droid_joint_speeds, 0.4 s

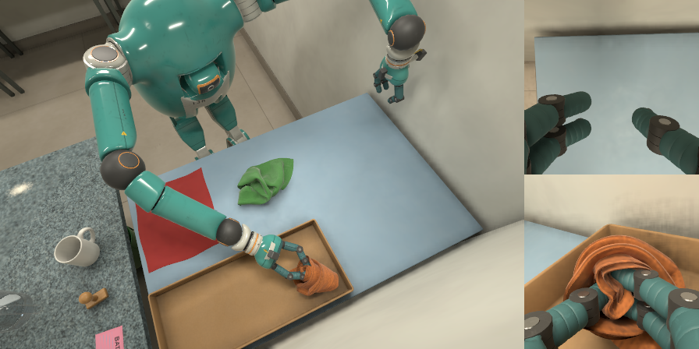R joints 106 45 -113 63 -58 -17 -89, 796 -109 57, 81 48 -33, 45 -88 -17, 0, tips 0 -7 146, 12 7 148, -12 8 147. L joints 127 78 -100 81 -83 93 10, 568 402 198, 0 25 -97, 96 -29 -7, 31, tips 0 24 145, 12 -23 147, -12 -23 146. Torso joints 402. Base. Camera 826 -230 833, -39 23 -89, 60 80 -5

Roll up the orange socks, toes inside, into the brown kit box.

[-0.14, -0.21, 0.11, -0.53, -1.06, 0.16, 1.03, 1.00, 0.000, 0.000, 0.000, 0.000, 0.000, 0.000, 0.000, 0.000, 0.000, -0.01, -0.01, 0.00, 0.00, 0.00, -0.01, 0.00, 0.76, 0.000, 0.000, 0.000, 0.000, 0.000, 0.000, 0.000, 0.000, 0.000, 0.002, 0.000, 0.000, 0.000]
